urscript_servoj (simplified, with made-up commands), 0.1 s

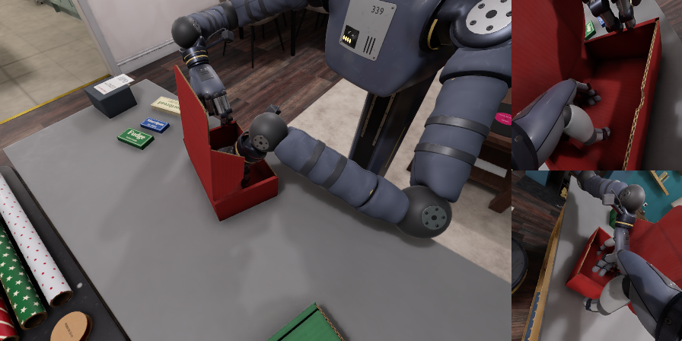R joints 53 52 -52 111 98 -68 -39, 468 -128 95, 0 13 -99, 7 99 13, 52, tips 15 13 124, 24 80 126, 7 80 125, -10 40 66, -21 39 60. L joints 42 26 -50 106 44 -74 8, 526 29 17, 1 0 -100, -66 75 -1, 53, tips 15 -13 124, 23 -81 125, 7 -81 125, -10 -40 67, -22 -39 60. Torso joints 592. Base. Camera 659 429 526, -30 -58 -75, -86 50 -5
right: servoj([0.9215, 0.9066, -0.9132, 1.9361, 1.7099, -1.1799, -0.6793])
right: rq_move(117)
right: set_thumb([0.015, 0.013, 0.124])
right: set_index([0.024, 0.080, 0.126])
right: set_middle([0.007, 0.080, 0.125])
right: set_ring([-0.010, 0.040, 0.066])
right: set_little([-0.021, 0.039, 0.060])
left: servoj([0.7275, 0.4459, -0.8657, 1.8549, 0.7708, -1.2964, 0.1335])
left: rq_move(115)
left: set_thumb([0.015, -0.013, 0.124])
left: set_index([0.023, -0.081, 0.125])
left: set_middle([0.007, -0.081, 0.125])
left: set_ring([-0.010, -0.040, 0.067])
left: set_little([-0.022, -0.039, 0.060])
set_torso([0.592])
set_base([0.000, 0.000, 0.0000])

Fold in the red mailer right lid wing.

right: servoj([0.8845, 1.0108, -0.8436, 1.8795, 1.8524, -1.1644, -0.7791])
right: set_index([0.024, 0.081, 0.126])
right: set_ring([-0.010, 0.040, 0.065])
right: set_little([-0.022, 0.039, 0.059])
left: servoj([0.7174, 0.4439, -0.8688, 1.8304, 0.7825, -1.2848, 0.1224])
left: rq_move(154)
left: set_thumb([0.017, -0.017, 0.124])
left: set_index([0.023, -0.080, 0.125])
left: set_middle([0.006, -0.081, 0.125])
left: set_little([-0.021, -0.039, 0.060])
set_base([0.000, 0.000, -0.0003])
